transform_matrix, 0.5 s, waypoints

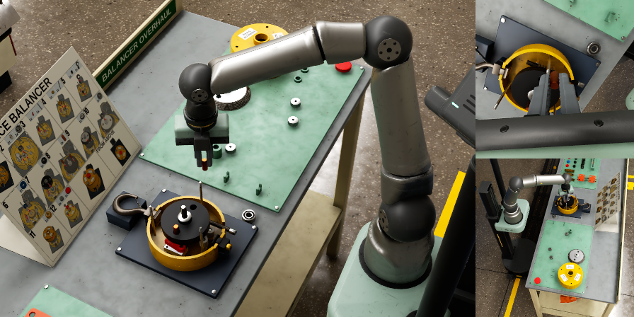R 478 75 1121, 0 0 -100, -89 -46 0, 11. Camera -28 951 2236, 29 -60 -74, -91 -42 -1
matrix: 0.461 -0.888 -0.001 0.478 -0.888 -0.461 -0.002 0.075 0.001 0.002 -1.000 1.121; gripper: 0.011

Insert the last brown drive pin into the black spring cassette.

matrix: 0.461 -0.887 0.000 0.485 -0.887 -0.461 0.001 0.127 -0.001 -0.001 -1.000 1.069; gripper: 0.000
